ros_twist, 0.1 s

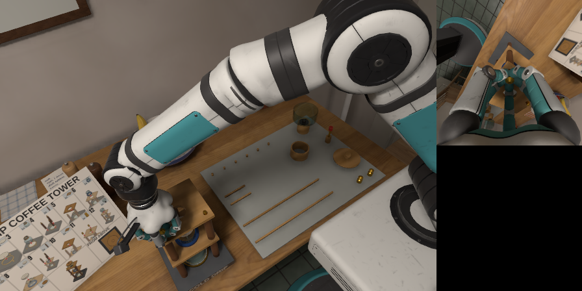R 378 465 308, 0 0 -100, 95 -31 0, 9, tips 0 -11 146, 11 -3 146, 8 11 146, -8 10 146, -11 -3 146. Base. Camera -6 464 949, 62 -29 -73, -51 -85 -10

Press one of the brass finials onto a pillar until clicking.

twist: {linear: {x: 0.001, y: 0.003, z: -0.014}, angular: {x: 0.00, y: 0.00, z: 0.00}}
gripper: {position: 0.010}
thumb: {thumb_x: 0.000, thumb_y: 0.000, thumb_z: 0.000}
index: {index_x: 0.000, index_y: 0.000, index_z: 0.000}
middle: {middle_x: 0.000, middle_y: 0.000, middle_z: 0.000}
ring: {ring_x: 0.000, ring_y: 0.000, ring_z: 0.000}
little: {little_x: 0.000, little_y: 0.000, little_z: 0.000}
cmd_vel: {linear: {x: 0.000, y: 0.000}, angular: {z: 0.00}}
